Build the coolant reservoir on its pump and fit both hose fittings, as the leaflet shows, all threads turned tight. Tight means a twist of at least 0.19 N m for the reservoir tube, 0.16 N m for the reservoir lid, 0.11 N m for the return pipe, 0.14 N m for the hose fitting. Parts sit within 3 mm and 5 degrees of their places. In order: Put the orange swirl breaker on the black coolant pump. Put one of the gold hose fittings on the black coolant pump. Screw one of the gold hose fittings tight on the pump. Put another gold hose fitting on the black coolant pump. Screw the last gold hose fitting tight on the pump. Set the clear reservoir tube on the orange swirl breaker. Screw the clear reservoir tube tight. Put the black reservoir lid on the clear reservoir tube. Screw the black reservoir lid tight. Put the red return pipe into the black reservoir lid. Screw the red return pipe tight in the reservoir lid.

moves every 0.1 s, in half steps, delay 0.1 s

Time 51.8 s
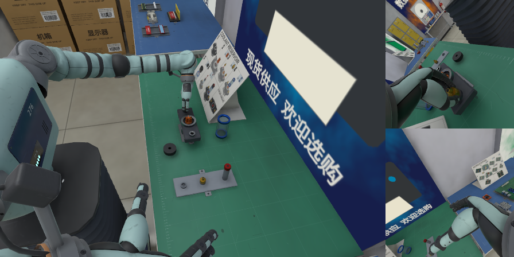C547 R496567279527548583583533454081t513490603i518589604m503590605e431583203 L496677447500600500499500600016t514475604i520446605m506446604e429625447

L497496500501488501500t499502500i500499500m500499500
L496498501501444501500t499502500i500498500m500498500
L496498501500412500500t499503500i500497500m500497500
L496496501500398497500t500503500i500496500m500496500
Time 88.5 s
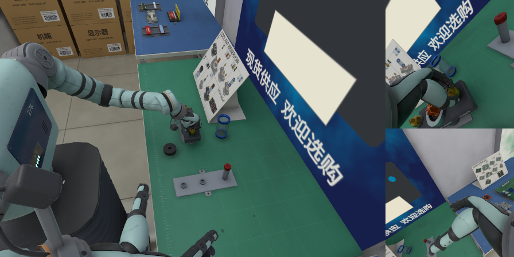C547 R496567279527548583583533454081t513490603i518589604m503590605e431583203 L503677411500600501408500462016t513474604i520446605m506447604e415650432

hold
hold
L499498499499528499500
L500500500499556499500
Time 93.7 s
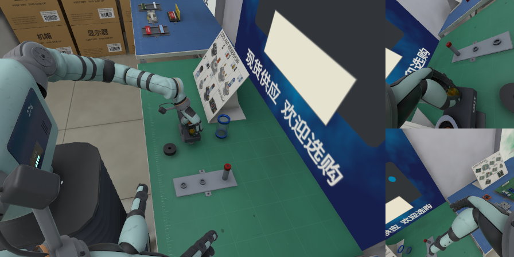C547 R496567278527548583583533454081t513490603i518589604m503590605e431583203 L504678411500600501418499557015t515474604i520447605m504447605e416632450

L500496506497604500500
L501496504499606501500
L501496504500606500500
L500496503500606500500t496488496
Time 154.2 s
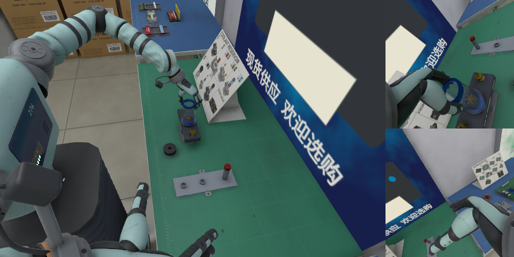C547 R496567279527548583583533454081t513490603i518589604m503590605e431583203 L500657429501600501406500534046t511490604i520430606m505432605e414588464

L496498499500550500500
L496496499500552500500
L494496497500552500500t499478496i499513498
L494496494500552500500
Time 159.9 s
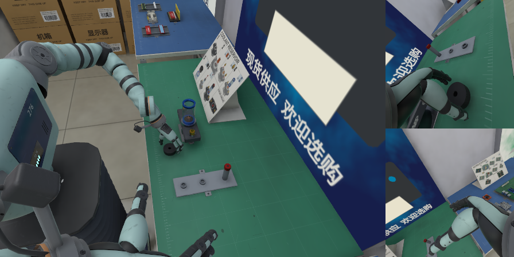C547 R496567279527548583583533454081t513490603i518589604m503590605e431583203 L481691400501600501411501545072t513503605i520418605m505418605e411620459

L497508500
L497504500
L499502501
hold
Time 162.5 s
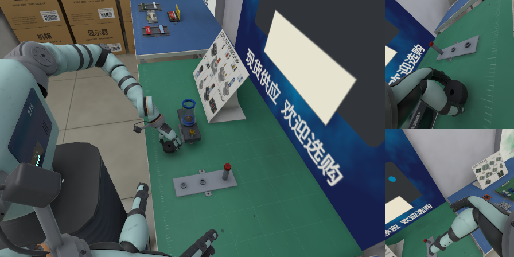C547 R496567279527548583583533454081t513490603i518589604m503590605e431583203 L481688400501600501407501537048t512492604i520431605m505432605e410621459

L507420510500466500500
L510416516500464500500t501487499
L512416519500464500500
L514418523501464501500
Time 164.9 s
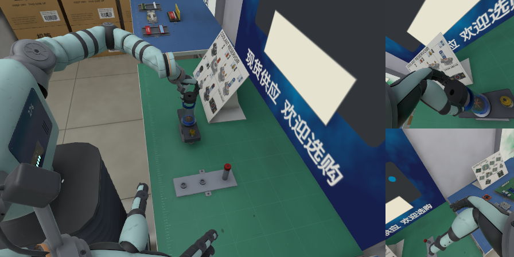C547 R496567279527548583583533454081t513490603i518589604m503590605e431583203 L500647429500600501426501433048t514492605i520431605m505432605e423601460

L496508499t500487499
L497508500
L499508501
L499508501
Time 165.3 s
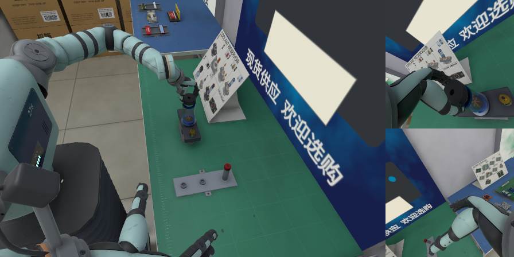C547 R496567279527548583583533454081t513490603i518589604m503590605e431583203 L500649429500600501426500433048t513492604i520431605m505432605e423602459

L497508500
L497506500
L497508500
Lt501486498
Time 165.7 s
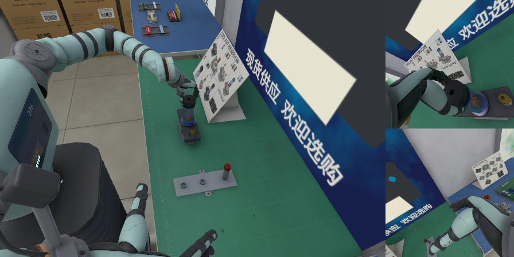C547 R496567278527548583583533454081t513490603i518589604m503590605e431583203 L500650429500600501426501433048t513492605i520431605m505432605e423603459

L499496501t501486499
hold
hold
hold
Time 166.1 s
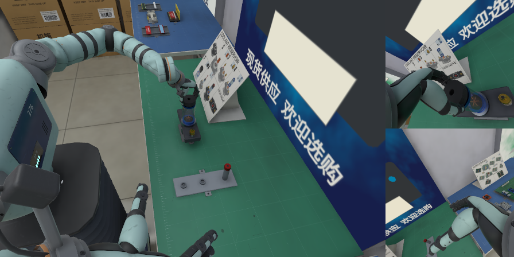C547 R496567279527548583583533454081t513490603i518589604m503590605e431583203 L500650429500600501426501433048t513492604i520431605m505432605e423603459

hold
hold
L497498500500528500500t501483498i499508499m500507499
L499498499500558500500t501482498
L497500500500576500500
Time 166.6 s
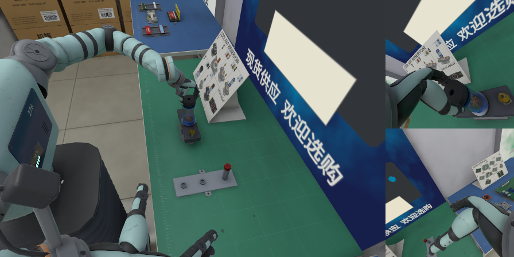C547 R496567278527548583583533454081t513490603i518589604m503590605e431583203 L500650429500600501424500435048t513492604i520431605m505432605e421603460

L497500500497590500500t501483498
L497498500497596500500t501484498
L499498499499596499500
L499498499499596499500t501486499
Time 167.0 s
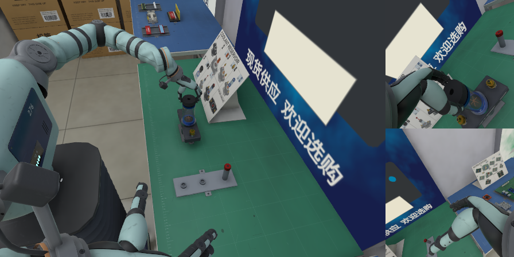C547 R496567279527548583583533454081t513490603i518589604m503590605e431583203 L500650429500600501400500499048t513491604i519430605m505431605e412601464

L497498500497596500500
L499498501499596501500
L499498501500596500500
L497498500499596499500
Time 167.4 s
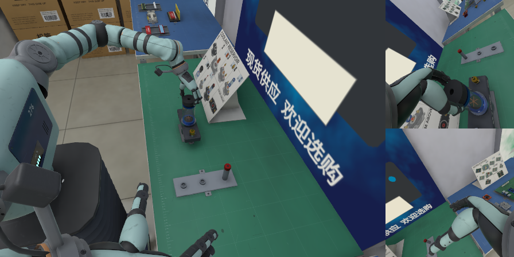C547 R496567279527548583583533454081t513490603i518589604m503590605e431583203 L500651429500600501425500566048t513491605i519430605m505431605e413602464

L496498501500596500500
L496498501500596500500
L497498503500594500500t501489499i499508500m500507499
L497496503501578499500t501496500i500503500m500502500
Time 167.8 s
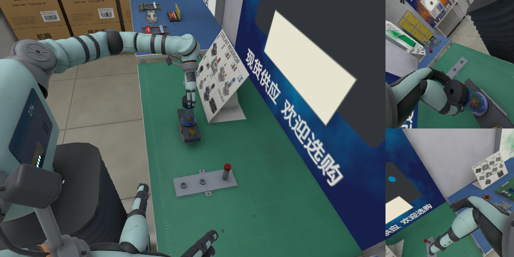C547 R496567278527548583583533454081t513490603i518589604m503590605e431583203 L500651429501600499489501599048t512491605i519430605m505431605e427606456

L497496503503556500500t500501500i500499500m500499500
L497498503501510501500t500502500
L497498503501464501500t500502500i500499500m500499500
L494498503501430501500t500503500i500498500m500498500
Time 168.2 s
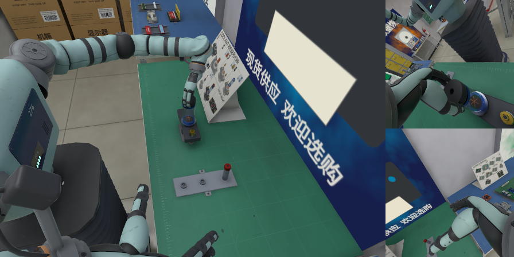C547 R496567278527548583583533454081t513490603i518589604m503590605e431583203 L500651428501600499526501596051t512492605i520428605m505429606e437605450

L494498503500410500500t500506500i500494500m500494500
L496496501501402499500
L497496500500400497500i500497500
L499498499499400499500
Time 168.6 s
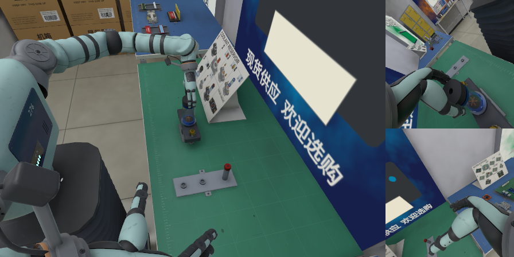C547 R496567279527548583583533454081t513490603i518589604m503590605e431583203 L500651429500600501466499594060t512497605i520423605m505424606e422606459

L499496499499402499500i500501500
L499496499500402497500
L497498497500402497500
L497496497500402497500
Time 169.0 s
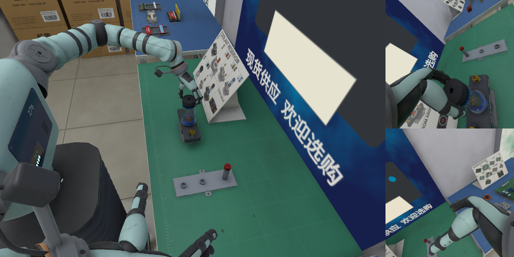C547 R496567279527548583583533454081t513490603i518589604m503590605e431583203 L500651429499600502411499545063t512498605i520423605m505423606e411600465

L499496496500402497500
L500496497500402497500
L500494497501402496500
L499496499503402497500
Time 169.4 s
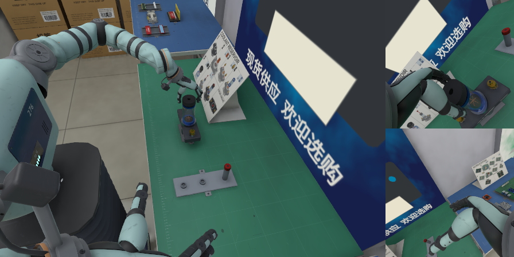C547 R496567279527548583583533454081t513490603i518589604m503590605e431583203 L500651429499600501404499473063t512498605i520423605m505423606e415600463

L499494499501404499500t500498500i500503500m500503500
L499494499501416499500t500493500i500505500m500505500
L499496499504434499500t500491500i500505500
L499496499503462500500t500496500i500505500m500505500
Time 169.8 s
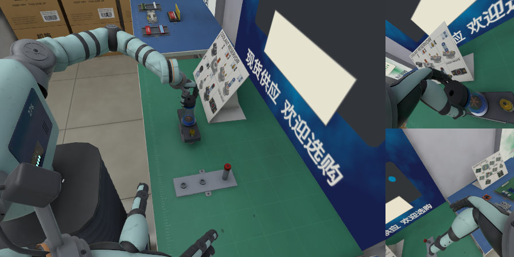C547 R496567279527548583583533454081t513490603i518589604m503590605e431583203 L500651429499600500443499418059t512496605i520426605m505425606e428602457

L500494500501486499500t501502500i500505500m500505500
L499496501t502499500i500501500m500501500
Lt502492500i500502500m500502499
Lt501485499i500504500m500504499
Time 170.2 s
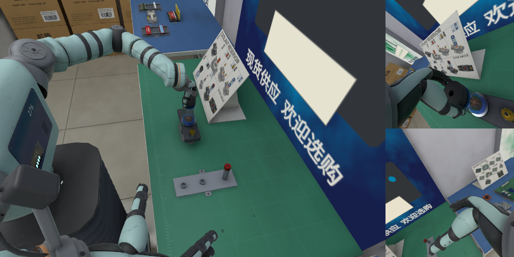C547 R496567278527548583583533454081t513490603i518589604m503590605e431583203 L500650429499600501458501409053t512496605i520431605m505430606e432601454

Lt501483499i500506500m500506499
L499498501500514500500
L499498501500540500500t501482498i499509499m500508499
L497498503497566500500
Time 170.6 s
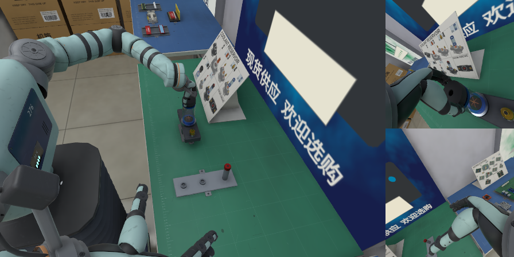C547 R496567278527548583583533454081t513490603i518589604m503590605e431583203 L500651429499600501454501411049t512493605i520431606m505432605e431602455

L497498503497586500500
L497498503499596499500
L496498501499598499500
L497498500499598499500
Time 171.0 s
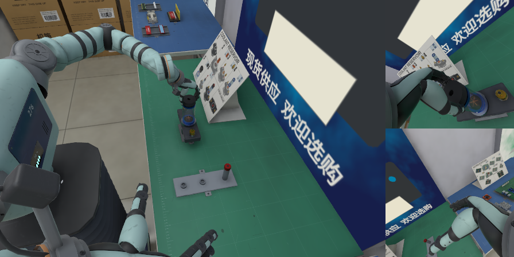C547 R496567278527548583583533454081t513490603i518589604m503590605e431583203 L500651429499600501412500452048t514492605i520432605m505432605e419603461

L499498501497598500500
L497498503497598500500
L497498503499598499500
L497498503499598499500
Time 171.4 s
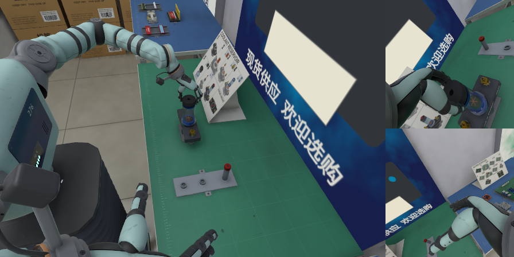C547 R496567278527548583583533454081t513490603i518589604m503590605e431583203 L500651429500600501403499524048t514492605i520431605m505432605e411600465

L497498503497598500500t498484498
L499498504497598500500
L500496503499598499500
L499496501500598500500t497486498
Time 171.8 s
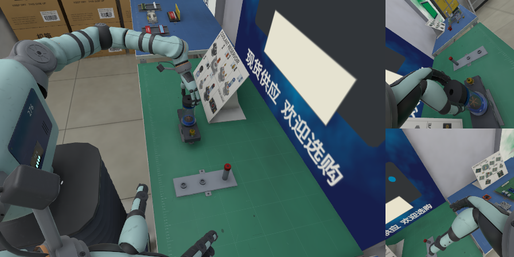C547 R496567278527548583583533454081t513490603i518589604m503590605e431583203 L500651429501600500445500583048t514491605i520431605m505431605e417604462

L499496501500598500500
L500496503500588500500t499493500i500505500m500504500
L500496503501572501500t501500500i501500500m500501500
Lt501501500i500499500m500499500
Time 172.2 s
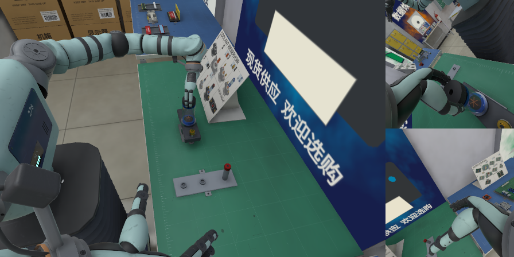C547 R496567278527548583583533454081t513490603i518589604m503590605e431583203 L500651429501600498513501599048t513491604i520430605m505430606e433606453

L497496503501486501500t501502500i499499500m500499500
L496498501500446500500t500502500i499499500m500499500
L497498503501420499500t500503500i499498500m500498500
L497498503500406500500t499506500i500494500m500494500e426496547
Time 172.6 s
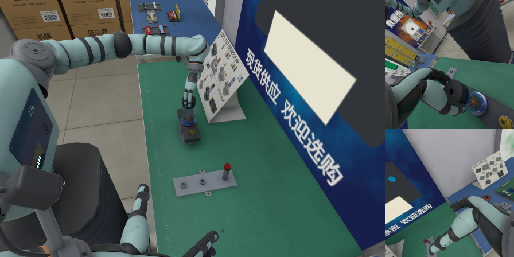C547 R496567278527548583583533454081t513490603i518589604m503590605e431583203 L500651429501600499510501600052t514493605i520428605m505428606e433606453

L496496501499402499500t499505500i500495500m500494499
L497498500499402499500t499503500i500497500m500497500
L499498499499404499500
L497496497499404499500i500501500
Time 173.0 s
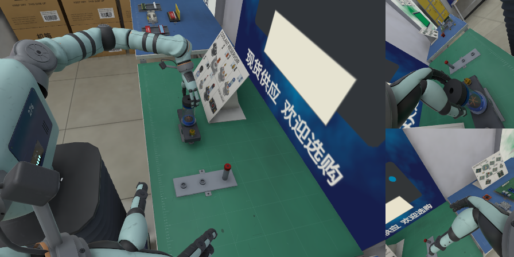C547 R496567279527548583583533454081t513490603i518589604m503590605e431583203 L500651429500600501441499581063t513498605i520423605m505423605e417603462

L497498497499404499500
L496498499500404497500
L497496497501404499500
L499496499501404499500
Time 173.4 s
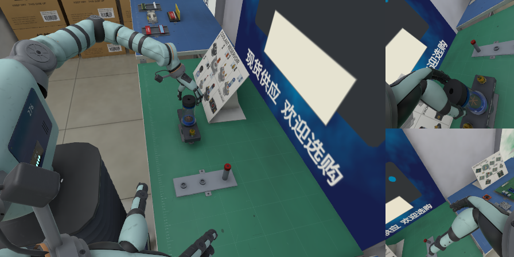C547 R496567279527548583583533454081t513490603i518589604m503590605e431583203 L500651429500600501402499521062t513498605i520423605m505423606e411597465

L500496500500402497500
L500496500501402499500
L499496499503402500500
L499496499503410500500t500495500i500505500m501505500
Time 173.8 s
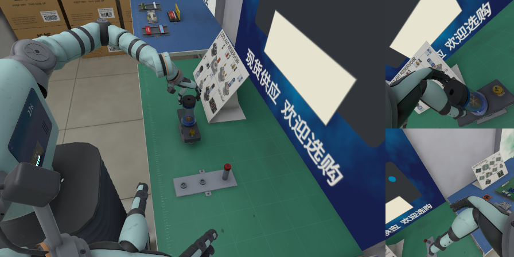C547 R496567279527548583583533454081t513490603i518589604m503590605e431583203 L500651429500600500413500450062t513498605i520423605m505423606e419600462

L499496499503424500500
L499496499503448500500
L497496500503476500500t500496500i500505500m500505500
Lt500499500i500501500m500501499
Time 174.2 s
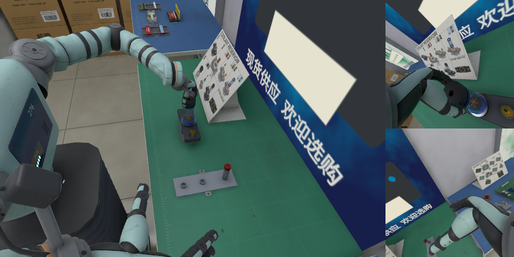C547 R496567278527548583583533454081t513490603i518589604m503590605e431583203 L500651429500600500453500412054t513495605i520428605m506428606e431600455

Lt500495500i500502500m500502499
Lt500489500i500503500m500504499
Lt501483499i499506500m499507499
L499498501500506500500
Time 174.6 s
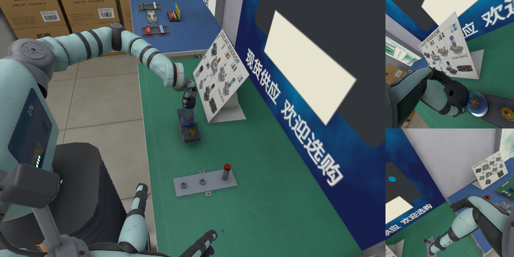C547 R496567278527548583583533454081t513490603i518589604m503590605e431583203 L500651429500600501456501410050t513493605i520431605m506431605e432600455

L499498501500528500500t501482498i499508499m500508499
L497498503499552501500i500508499
L497498503499574501500
L499498501499590499500t500483498
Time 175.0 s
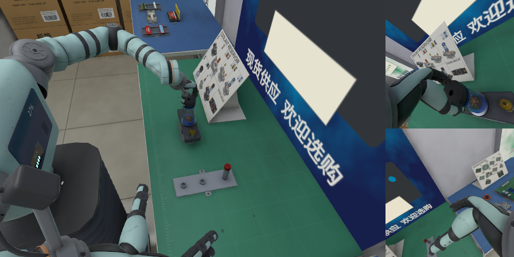C547 R496567278527548583583533454081t513490603i518589604m503590605e431583203 L500651429499600501433500426048t513492605i520431605m505431605e427601457

L499498501499596499500
L497498500499598499500
L497498500497598500500
L499498501497596500500
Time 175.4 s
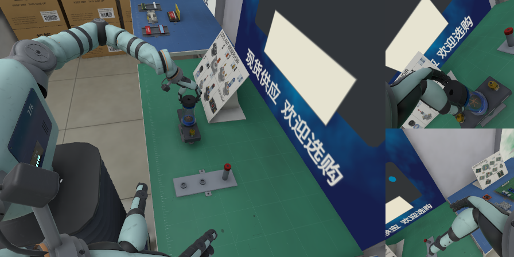C547 R496567279527548583583533454081t513490603i518589604m503590605e431583203 L500651429500600502401500489048t513491605i520431605m505431605e414600464

L497498503499594499500
L497498503499594499500
L499498501497596500500
L499498501497596500500
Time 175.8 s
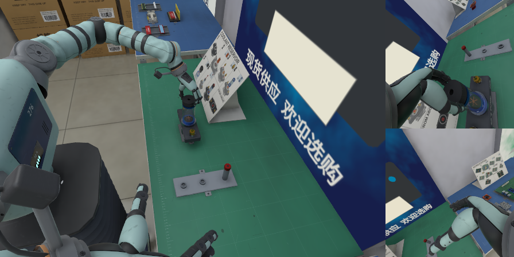C547 R496567278527548583583533454081t513490603i518589604m503590605e431583203 L500651429500600501418500557048t513491605i520430605m506431605e412599465

L499496501499596499500
L499496501500598500500
L497496503499598501500
L499496501500594500500t499489499i499507500m500507499
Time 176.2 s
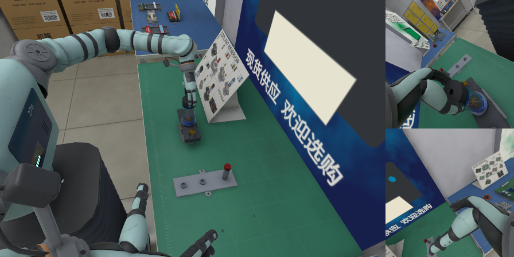C547 R496567279527548583583533454081t513490603i518589604m503590605e431583203 L500651429501600500477501597048t513490605i520430605m505430605e423604459

L499496501500578500500t500497500i500503500m500503500
L497496503501556501500t500501500i500499500m500499500
L497496503503510500500t500502500
L499496501501464499500t500502500i500499500m500499500
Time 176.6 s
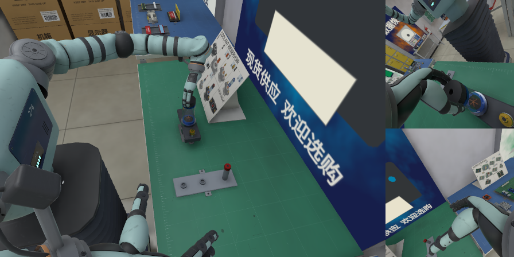C547 R496567278527548583583533454081t513490603i518589604m503590605e431583203 L500651428501600499526501597051t513492605i520428605m505428606e436604450

L497498503500432500500t500503500i500498500m500498500
L496498501500412500500t500506500i500495500m500495500
L497498500500404500500i500494500e423490544
L497498500499402499500i499496500
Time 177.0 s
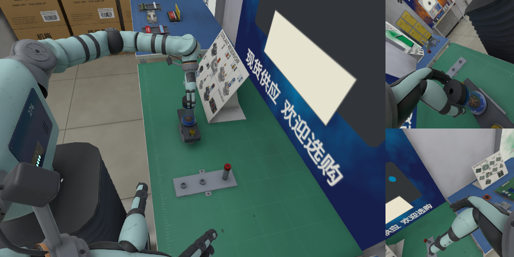C547 R496567279527548583583533454081t513490603i518589604m503590605e431583203 L500651429501600501472499596058t513496605i520425605m505425606e426605457

L499498499499402499500i500499500
L499496499499404499500i500501500
L499496499500404497500
L497496497500404497500
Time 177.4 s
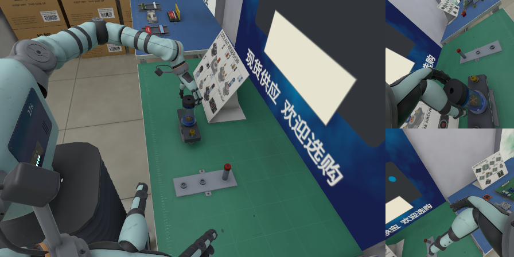C547 R496567279527548583583533454081t513490603i518589604m503590605e431583203 L500651429499600502415499552063t513498605i520423605m505423606e413599464

L497496497499402499500
L497496497500402497500
L499496499500402497500
L500496500501402499500
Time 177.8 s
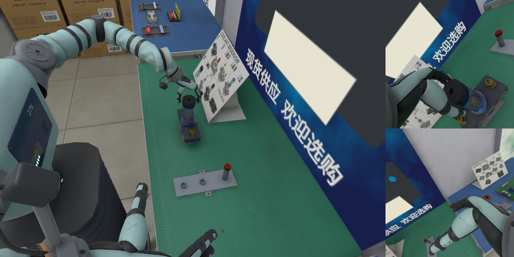C547 R496567279527548583583533454081t513490603i518589604m503590605e431583203 L500651429499600501402499482063t513498605i520423605m505423606e413597464

L501496499501404499500
L501496499504406499500t500499500i500502500m500503500
L499496499504416499500t500493500i500505500m500505500
L499496499503432500500t500491500
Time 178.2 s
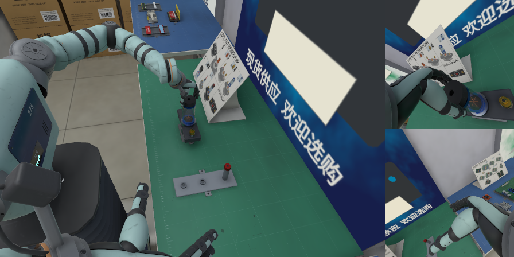C547 R496567279527548583583533454081t513490603i518589604m503590605e431583203 L500651429500600500438500422061t513498605i520424605m505424606e425600459

L499496499501462501500t499496500i500505500m500505500
Lt500503500i500505500m500505500
L497496503501498499500t501501500i499500500m500500499
Lt501495500i499501500m500501499
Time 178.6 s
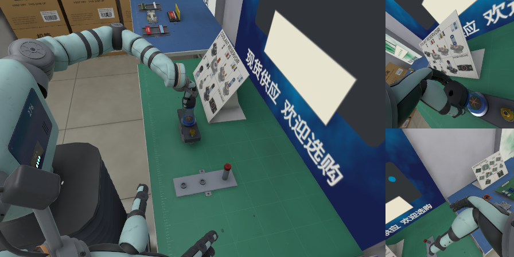C547 R496567278527548583583533454081t513490603i518589604m503590605e431583203 L500651429499600501458501409053t512495605i520430605m505430606e432599454

Lt501487499i499504500m500504499
Lt501481498i500508499m500508499
hold
L499498501500504500500t501482498i500508499m500508499
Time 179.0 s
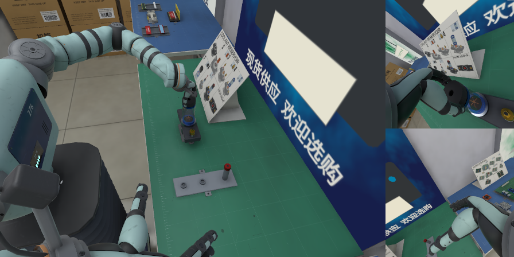C547 R496567278527548583583533454081t513490603i518589604m503590605e431583203 L500651429500600501458501409048t513492605i520431605m505432605e432599454

L499498501499526501500
L499498501499552501500
L497498503499574499500
L497498503499590499500
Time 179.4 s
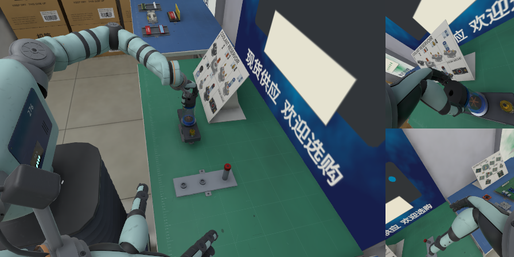C547 R496567278527548583583533454081t513490603i518589604m503590605e431583203 L500651429499600501435500424048t513492605i520432605m505432605e428600457

L497498500500596500500
L497498500499596499500
L496498501497596500500
L496498501497596500500
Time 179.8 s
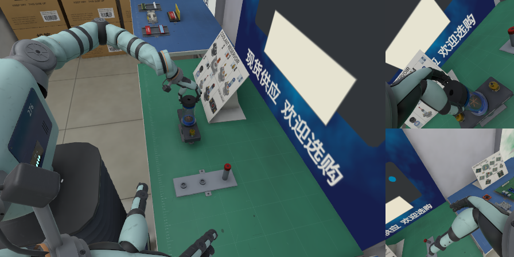C547 R496567279527548583583533454081t513490603i518589604m503590605e431583203 L500651429500600502401500485048t514492605i520431605m506432605e415599464

L499498501497596500500
L497498503497596500500t499484498
L497498503499596499500
L497498503499596499500
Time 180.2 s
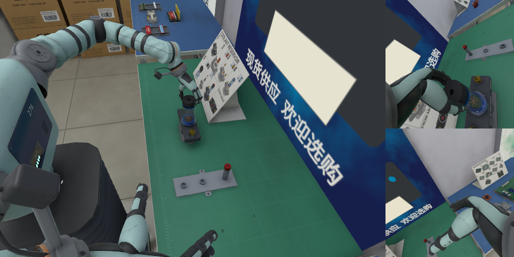C547 R496567278527548583583533454081t513490603i518589604m503590605e431583203 L500651429501600501416500555048t514491605i520430605m506431605e412598465

L499498501499596501500t498486498
L499496501499596501500
L499496501499596501500
L497496503500594500500t499490499i499507500m500507499
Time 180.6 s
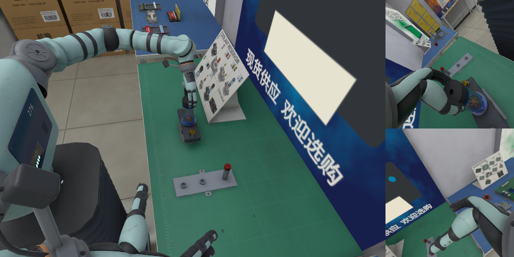C547 R496567278527548583583533454081t513490603i518589604m503590605e431583203 L500651429501600500465500594048t514491604i520430605m506431605e422604460

L497496503500580500500t500497500i500502500m500503500
L500496503501556501500t500501500i500499500m500500499
L497496503501510501500t500502500i500499500m500499500
L497496503501464501500t500502500i500499500m500499500
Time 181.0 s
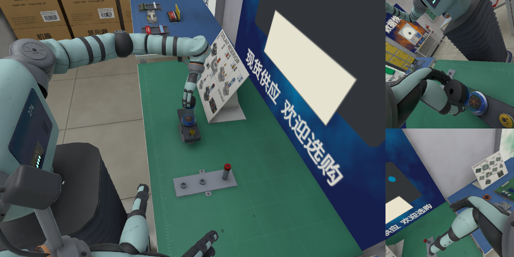C547 R496567278527548583583533454081t513490603i518589604m503590605e431583203 L500651429501600499523501597051t514492605i521428605m506429605e436604451

L496498501501432501500t500503500i500498500m500498500
L496498501500412500500t500506500i500495500m500495500e430494546
L496498501499404499500i499495500m500494500
L497498500499402499500t499504500i499497500m500497500
